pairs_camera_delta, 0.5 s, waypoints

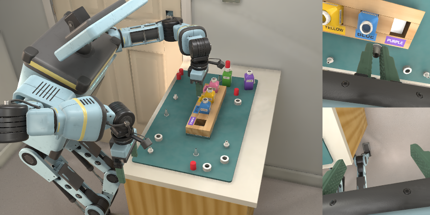R -108 192 1240, 7 80 60, -27 59 -76, 110. L 159 -65 1573, 6 80 60, -34 59 -74, 13. Base. Camera 1074, -6 -80 -60

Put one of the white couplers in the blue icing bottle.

R: position x=+0 y=+0 z=+0 | L: position x=+26 y=-14 z=+10 rotation rx=+0.1 ry=+0.1 rz=-0.2 grip=-2 | base forward=+0 left=+0 turn_left=+0.0
